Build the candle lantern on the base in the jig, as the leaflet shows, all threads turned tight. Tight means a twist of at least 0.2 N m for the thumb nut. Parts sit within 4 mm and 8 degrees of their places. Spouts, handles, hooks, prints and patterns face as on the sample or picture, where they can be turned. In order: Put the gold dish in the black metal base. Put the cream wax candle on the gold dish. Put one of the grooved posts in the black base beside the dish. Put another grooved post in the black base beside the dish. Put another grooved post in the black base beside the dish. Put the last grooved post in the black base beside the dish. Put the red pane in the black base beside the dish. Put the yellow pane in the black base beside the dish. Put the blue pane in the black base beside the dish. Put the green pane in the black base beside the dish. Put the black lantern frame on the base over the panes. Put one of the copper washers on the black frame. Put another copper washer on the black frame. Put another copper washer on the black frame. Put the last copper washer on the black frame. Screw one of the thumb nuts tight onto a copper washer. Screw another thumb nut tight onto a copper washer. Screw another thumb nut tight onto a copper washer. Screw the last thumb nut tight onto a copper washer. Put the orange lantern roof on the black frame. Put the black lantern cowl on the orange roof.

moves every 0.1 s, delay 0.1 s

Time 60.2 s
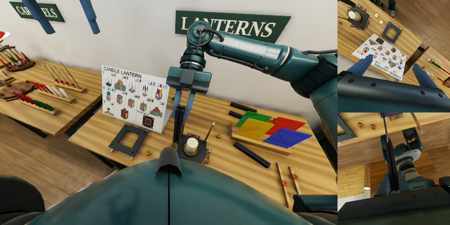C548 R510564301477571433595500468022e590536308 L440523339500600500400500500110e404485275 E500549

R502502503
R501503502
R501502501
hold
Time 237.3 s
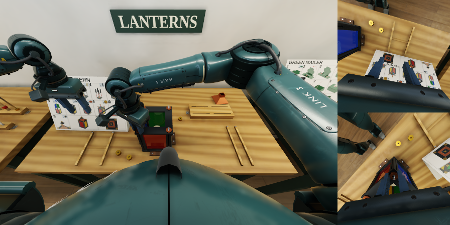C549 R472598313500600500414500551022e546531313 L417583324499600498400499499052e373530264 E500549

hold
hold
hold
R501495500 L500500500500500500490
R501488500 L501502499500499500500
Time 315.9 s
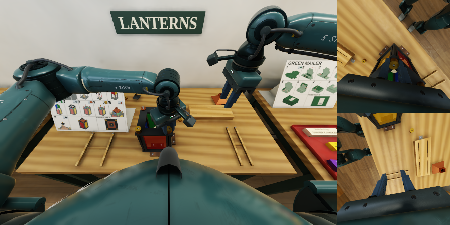C549 R553571324500600500500500600038e617519285 L503598311502600500410502456022e426541311 E500549

L501499499501533500500
L501499499501529501500
L501499499501527501500
L501499499501526500500
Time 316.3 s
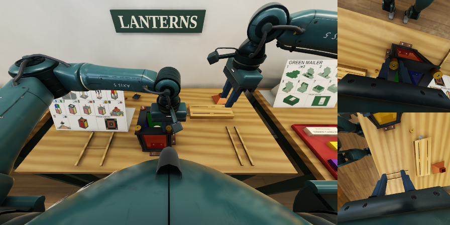C549 R553570324500600500500500600038e617519285 L503597311502600500400502498022e427539312 E500549

L501499499501526500500
L501499499501526500500
L501499499501526501500
L500499499501526501500
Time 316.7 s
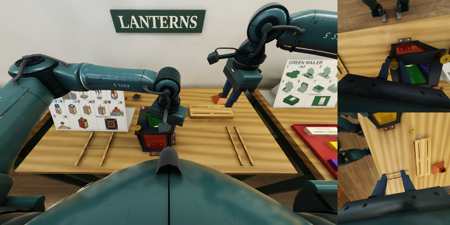C549 R553570324500600500500500600038e617519285 L503597311502600500407502537022e427539312 E500549

L500499499501526501500
L500499499501525501500
L500500500500496500500
hold
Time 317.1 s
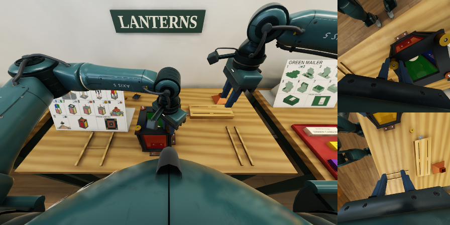C549 R553570324500600500500500600038e617519285 L503597311502600501427501569022e427539312 E500549

hold
hold
hold
L500500500500504500500
L500500500500508500500
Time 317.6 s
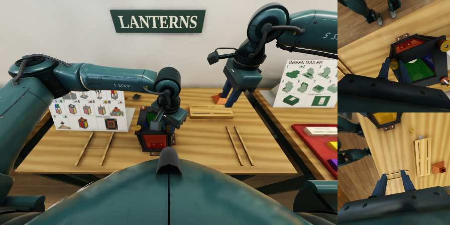C549 R553570324500600500500500600038e617519285 L503597311501600501420501560022e427539312 E500549

L500500500500507500500
hold
hold
hold
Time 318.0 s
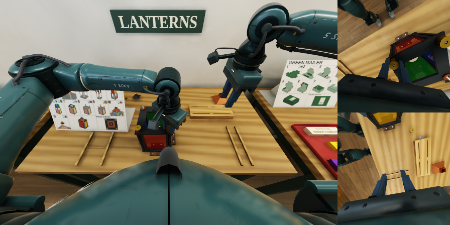C549 R553570324500600500500500600038e617519285 L503597311502600501424501565022e427539312 E500549

hold
L500499500
L500498500
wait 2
L500497500500511500500
L500497500500522500500
L500497500500526500500
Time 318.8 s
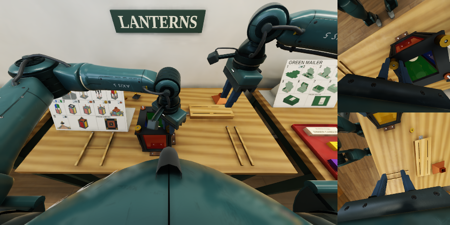C549 R553570324500600500500500600038e616519285 L503597311502600501428501570022e426539312 E500549

L500497500500525500500
L500497500500516500500
hold
L500497500500502500500
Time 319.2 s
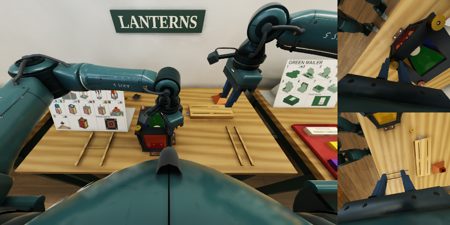C549 R553570324500600500500500600038e616519285 L503597311502600500453500588022e426539312 E500549

hold
L500500500500500500500
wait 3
L500500500500500500518
hold
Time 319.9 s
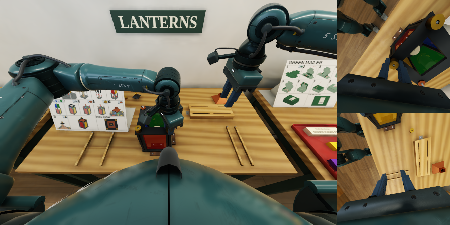C549 R553570324500600500500500600038e617519285 L503597311502600500454501589022e426539312 E500549

hold
hold
hold
hold
R495510506500500500504 L500493500
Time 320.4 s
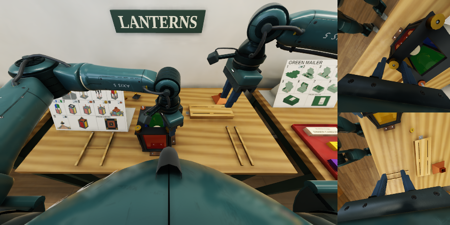C549 R553570324500600500500500600038e617519285 L503597311502600501454500589040e426539312 E500549

R489521513 L499485500
R483534520 L497479501500498500500
R478544525 L492477501500495500500
R476549527 L477481503500488500500
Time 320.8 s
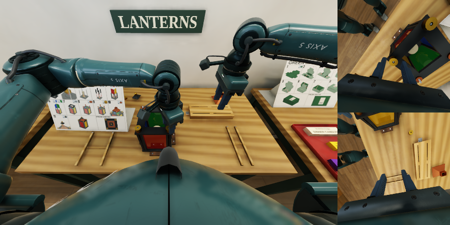C549 R549579330500600500500500600042e612522291 L502591311502600501453500588040e426536312 E500549

R475550527 L461487505499480500500
R475549527e468520525 L450493507499473500500
R475549528 L446497508500467501500
R475549528 L448499508500464501500
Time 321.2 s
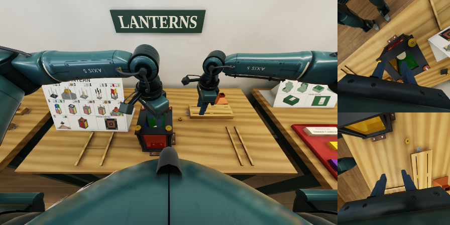C549 R538600341501600500500500600042e600531302 L487585314502600500430501572040e411533306 E500549

R476550527 L451499507499464500500
R476549527 L452499507499464500500
R476547527 L452499507500464501500
R481538522 L453498506500464501500
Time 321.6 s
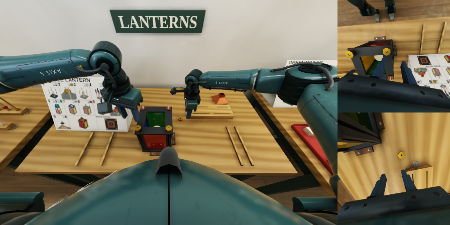C549 R528622353501600500500500600042e583543310 L464585317501600500403501524040e393534293 E500549

R487527515 L453497507500463500500e472498467
R493513508 L451497507500464500500e475498466
L448497507499465500500e478500466
L447498507499467500500
